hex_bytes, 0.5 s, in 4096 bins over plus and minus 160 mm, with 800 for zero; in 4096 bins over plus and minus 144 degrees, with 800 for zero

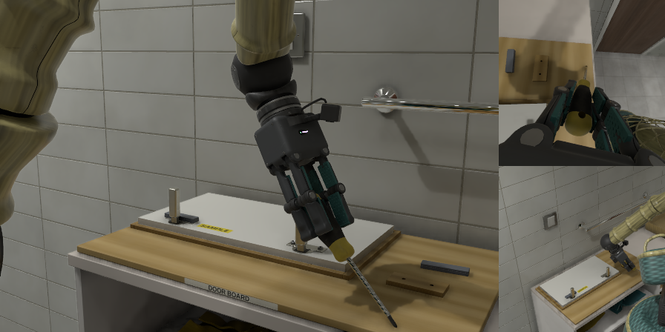R 100 222 698, 36 85 -40, -76 1 -65, 31. Camera 344, 0 21 98, 100 0 0

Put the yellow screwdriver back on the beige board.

5527FE9A08036DF800BE7
